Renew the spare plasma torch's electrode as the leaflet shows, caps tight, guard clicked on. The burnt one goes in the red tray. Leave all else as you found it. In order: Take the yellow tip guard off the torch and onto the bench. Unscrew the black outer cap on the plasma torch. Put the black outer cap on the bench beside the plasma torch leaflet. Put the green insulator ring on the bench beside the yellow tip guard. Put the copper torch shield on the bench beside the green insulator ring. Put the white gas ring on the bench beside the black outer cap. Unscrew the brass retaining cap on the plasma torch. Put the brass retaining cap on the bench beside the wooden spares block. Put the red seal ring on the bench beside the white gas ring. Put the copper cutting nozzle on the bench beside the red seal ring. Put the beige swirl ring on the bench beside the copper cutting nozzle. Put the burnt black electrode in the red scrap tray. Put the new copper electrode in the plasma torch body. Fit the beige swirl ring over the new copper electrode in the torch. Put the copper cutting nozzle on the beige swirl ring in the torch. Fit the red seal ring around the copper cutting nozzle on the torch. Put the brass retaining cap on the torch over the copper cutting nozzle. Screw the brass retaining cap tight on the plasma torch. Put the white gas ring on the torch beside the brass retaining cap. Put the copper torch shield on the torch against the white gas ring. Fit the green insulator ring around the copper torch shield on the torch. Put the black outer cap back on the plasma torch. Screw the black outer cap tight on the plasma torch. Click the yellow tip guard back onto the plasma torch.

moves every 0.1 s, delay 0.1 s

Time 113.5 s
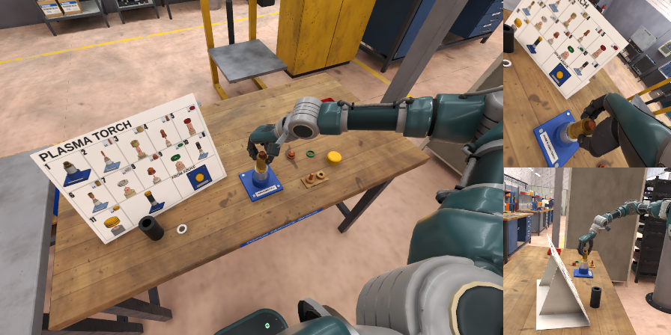C553 R508630357500600499416501555025t513526624i524566625m506566625r490543556l478542551e597553309 E476553

R499500498500468500500t502514496
R499500498500465500500e490502510
R499500498500463500500
R499500498500460500500t502516496i499492498m500493498
R499500497499454500500t502517496e475507520
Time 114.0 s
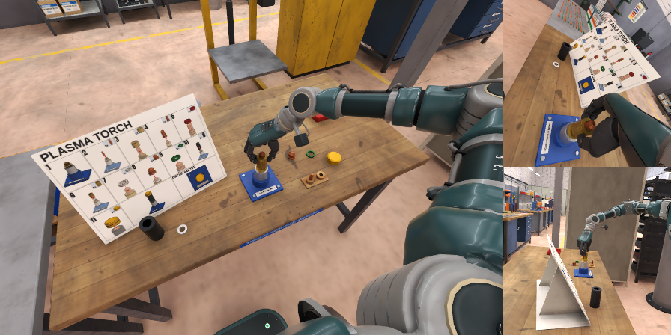C553 R508630357501600500400501497025t515526624i523566625m506566625r490543556l478542551e593554313 E476553

R499499497499448500500
R499499498499446500500
R499500497500446500500e458505524
R499500497500446499500
R499499497500445499500
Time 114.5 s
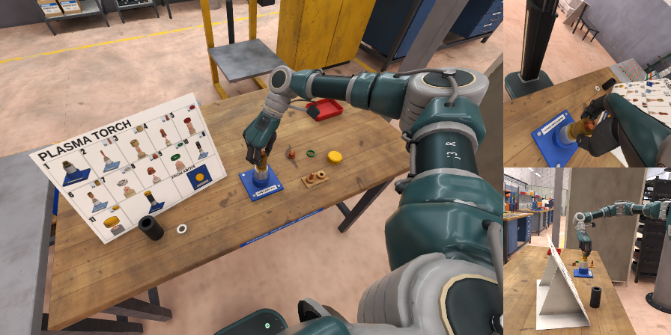C553 R508629357499600500441500419025t516526624i524566625m506565625r490543556l478542551e576557324 E476553

R499499498499446499500e456500516
R499499498500446499500
R499499498500446499500t499518495e464495510
R500499498500452499500
R500499498500471498500
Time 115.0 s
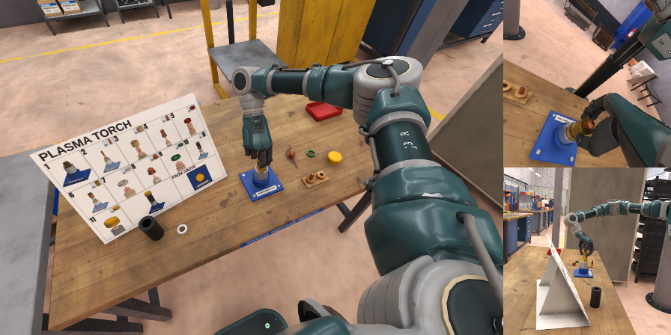C553 R508629357499600499531500405025t517526624i524566625m506565625r490543556l478542551e557556331 E476553

R500499498501489499500
R500499498501498499500
hold
Rt498512498i499495499m500496499
Rt500503500i500499500m500499500
R500499499501502499500t500499500i500501500m500501500
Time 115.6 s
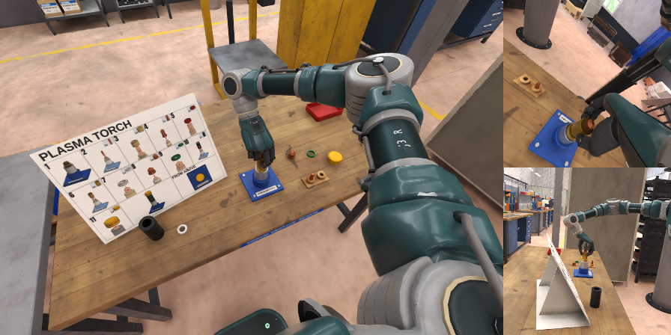C553 R508629356500600499546499411025t517525625i524566625m506565625r490543556l478542551e554555332 E476553

R500499499501504500500t500499500i500501500m500502500
R500500499501510500500t500498500i500502500m500502500
R500500499501524500500t500498500i500503500m500503500
R500500499501537499500t499494500i500506500m500507500r500499502l500499501e516503496
R501500499500548500500t499495500r500497503l501498505
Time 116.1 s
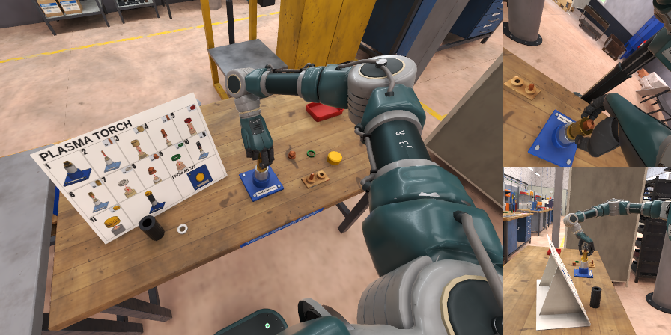C553 R508629357500600500531500405031t517523625i524569626m506568625r490543556l478542551e556556332 E476553

R500499499500553500500t499498500r500498506l500499503e534502489
R501499498501556500500t499500500m500502500r500499504l501499506
R500499499501556500500l500499504e543498482
R500499498501556501500r500500502
R499499499501556501500r500500502l500500502
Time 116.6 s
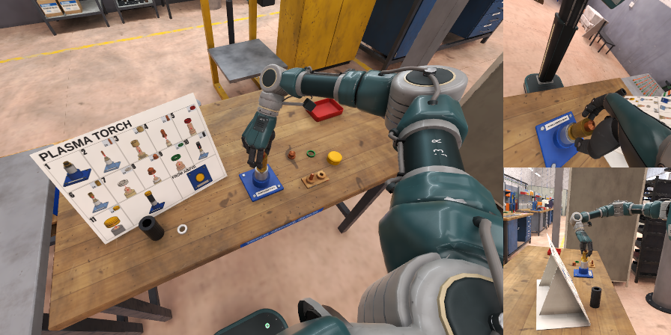C553 R508630357501600500443500418040t516519625i524574626m506574625r490541561l479540557e573557325 E476553

R499500498501556500500r500500502l501500501e541495474
R499500498501554500500r500500502l501500501
R499499498501546501500r500500502
R499499499502539501500r500500502
R499499499502535500500
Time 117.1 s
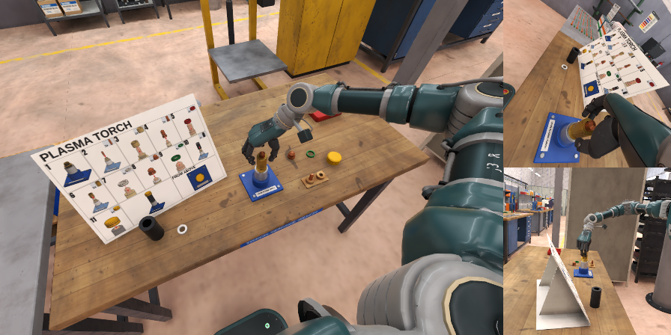C553 R508630357501600499400501498040t516519625i524574626m506574625r490540564l479539559e592554314 E476553

R499499498501533500500
R499499498500531501500e505493494
R499499498500530501500
R499499498501531500500
R499499498501534499500
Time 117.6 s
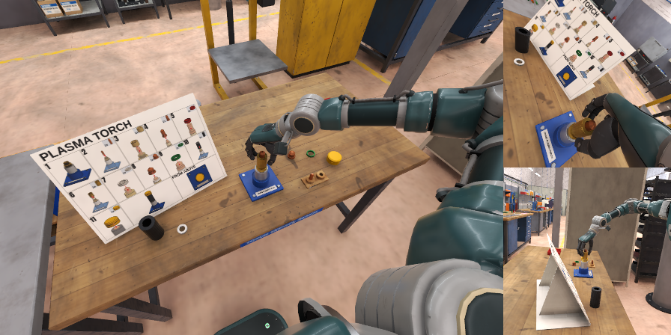C553 R508629357500600499418501558040t516519625i524574626m506574625r490540565l479539559e596551309 E476553

R499499499501536500500
R499499500501539500500
R499499500501546500500e480505517
R498499499501552500500
R498499499501556500500e460506529
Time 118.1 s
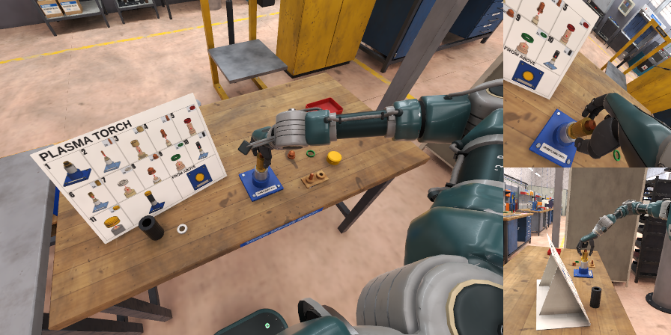C553 R508629357500600500476500597040t516519625i524574626m506574625r490540565l479539559e589554316 E476553

R499500499500557500500
R499500499500556499500e455507526
R500500498500549499500
R499499497500530499500
hold
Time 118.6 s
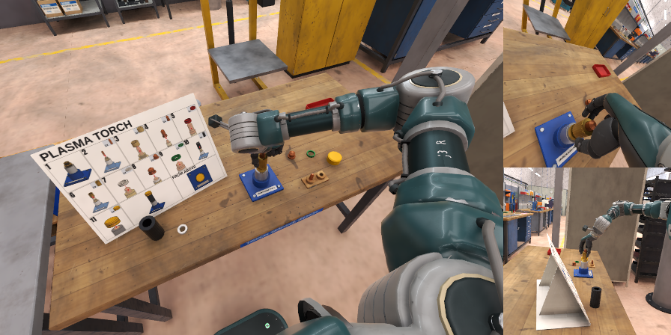C553 R508630357500600501563500578040t516519625i524574626m506574625r490540565l479539559e571558327 E476553

hold
hold
Rt499505500i500495500m500496500
Rt499506500i500494500m500495500
Rt500506500i500494500m500495500
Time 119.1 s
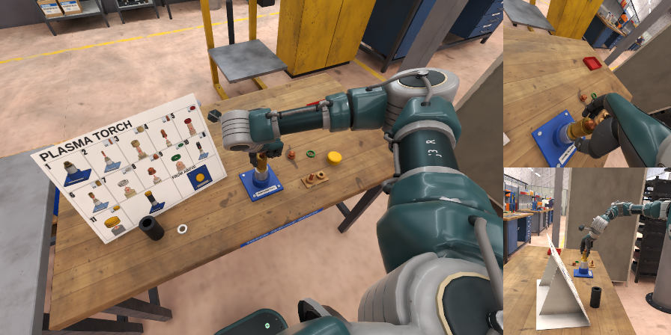C553 R508630357500600500566500575036t515521625i524572626m506573625r490540565l479539559e570558327 E476553

Rt500506500i500494500m500495500
Rt500506500i500494500m500495500
Rt500502500i499498500m500499500
Rt501508498i499496499m500497499l500500499
Rt501515495i498493497m500494497r500500497l500500497
R499499498500498500500t501519494i499490497m500492497
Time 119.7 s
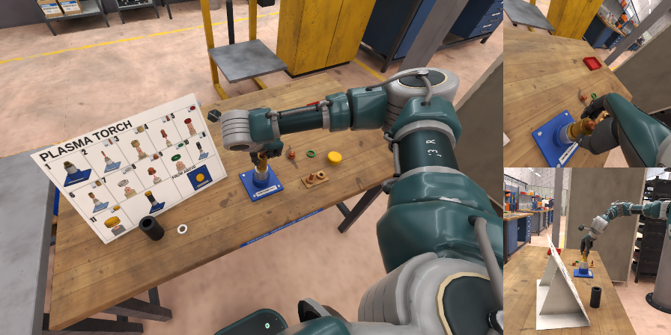C553 R508630357500600500566500575027t515526625i524567626m506568626r490540565l479539559e570558327 E476553

R500499499500491500500t501517495m500492497
R500499499500480500500t501517495i499489497m500491497r500500497l501501498e514492494
R500499499500465500500l501501498
R500499499500453500500t501518495r500500497l501501498
R500499499500448500500r500500497l500500498
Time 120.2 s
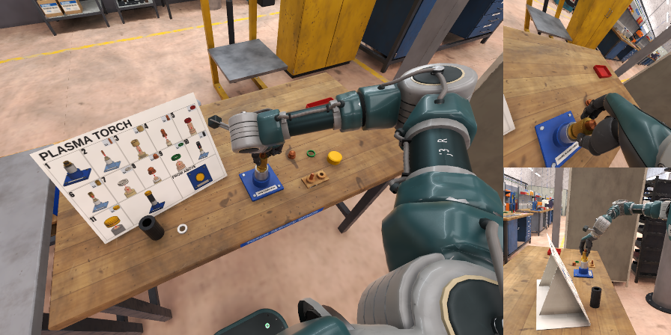C553 R508629357500600499543500590024t515527624i524566625m506568625r490540561l479540555e576555325 E476553

R500499499500447500500e541494472
R500499499500447500500i498491498r500501497l500500498
R500500499500449500500
R500500499499456501500
R500500499499463501500r499501499l500501499
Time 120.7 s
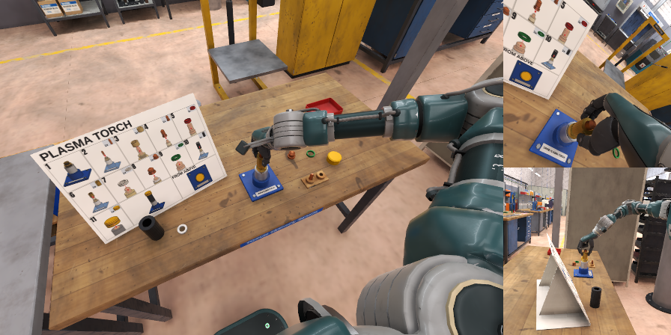C553 R508630357502600500447501584024t515527624i524566626m506567625r491541557l479540552e595553311 E476553

R499500499499466501500
R499500499500468500500
R500500499500470500500r500502499
R499500499500470500500
R499500499500468500500
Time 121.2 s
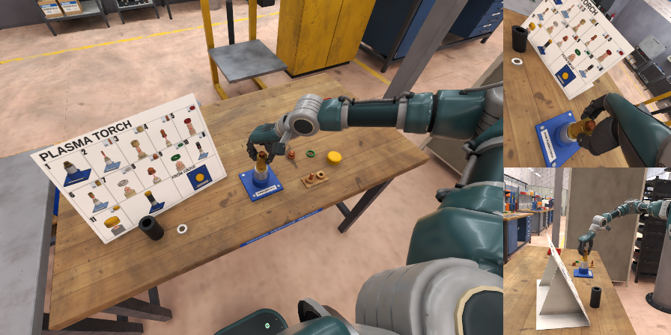C553 R508629357501600500409501542024t515527625i524566626m506567625r490543556l478541551e596552310 E476553

R499500499500465500500
R499500498499463500500
R499500498499458500500e480506517
R499500498499452500500
R499500498499447500500
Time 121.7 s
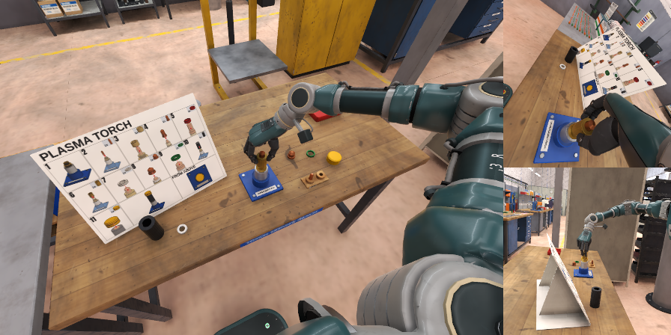C553 R508629357501600500401501486024t516527625i524566626m506567625r490543556l478541551e590554315 E476553

R499500498499445500500e457507527
R498500498499445500500
R498499498500446499500
R499499497500446499500e454502520
R499500497500445499500
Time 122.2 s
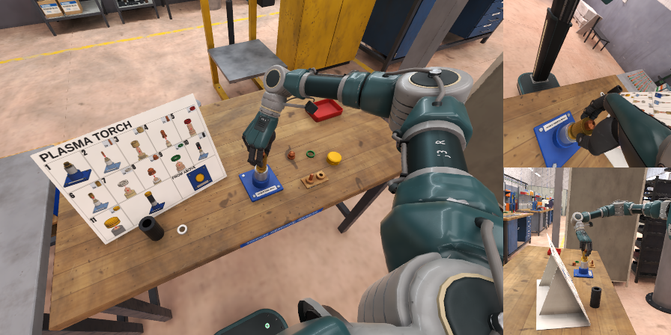C553 R508630357499600500453500412024t516527625i524566626m506567625r490543556l478541551e571558326 E476553

R499499498500445499500
R499499497500445498500e466495509
R499499498500457498500t498519495m500493498
R499499498500477498500
hold
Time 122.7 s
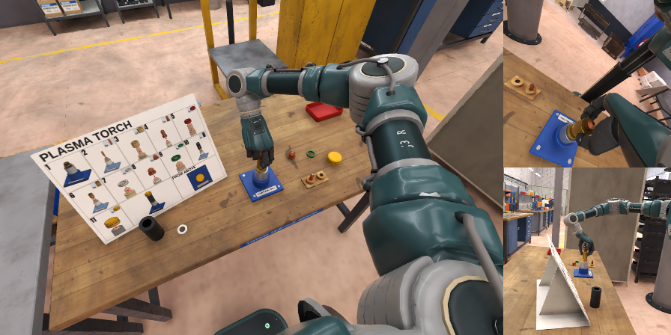C553 R508630357500600500541500409025t517527625i524566626m506567625r490543556l478541551e555555332 E476553

R499499497500499499500
hold
Rt499510498i499495499m500496499
Rt501500500i500500501m500499500
R499499498500502499500t500499500i500501500m500501500
R499499498500505499500t500499500i500502500m500502500
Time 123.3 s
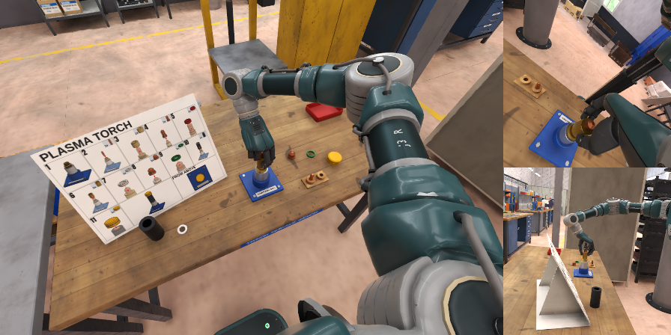C553 R508630357500600499545500411027t517525625i524567626m507567626r490543556l478541551e553555332 E476553

R500500498500514499500t499499499i500502499m500503499
R500500498501528500500t499498500i500503500m500503500
R501500499501541500500t499493499i500507499m500507500r500498504l500499502e521504495
R501500499501550500500i500506500m500504501r500499503l500498505
R501499499501554500500t500497500m500503500r500498507e537503488
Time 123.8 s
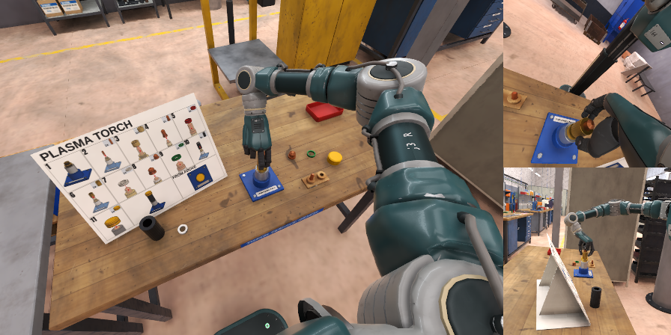C553 R508629357501600500492500400040t515519624i524574625m507574625r490542558l478540553e562556330 E476553

R500499498500556500500i499501500r500499504
R500499498500556500500t500501500r500500504l500500502e543498481
R500500498501556500500i500499500r500500502
R500499498501556500500r500500502l501500502
R500499498501556501500r500500502e540494474
